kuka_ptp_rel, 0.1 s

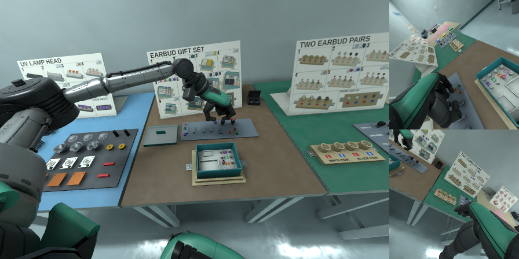R joints 92 135 -57 132 119 -67 -10, 302 -422 235, 0 0 -100, 98 21 0, 96, tips 15 -12 123, 21 106 124, 4 106 125, -13 107 122, -28 104 102. L joints 99 54 -87 103 104 -55 -24, 524 100 93, 0 -3 -100, -36 93 -3, 9, tips 17 -30 106, 18 -64 108, 7 -43 74, -10 -40 66, -22 -39 59. Torso joints 181. Base. Camera 170 32 425, 62 30 -72, 36 -93 -8

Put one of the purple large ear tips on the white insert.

R: PTP_REL {A1 -0.10, A2 -0.06, A3 -0.17, A4 0.04, A5 -0.15, A6 0.15, A7 0.03}
L: PTP_REL {A1 -0.01, A2 -1.55, A3 -0.21, A4 -3.57, A5 -1.20, A6 0.06, A7 1.88}
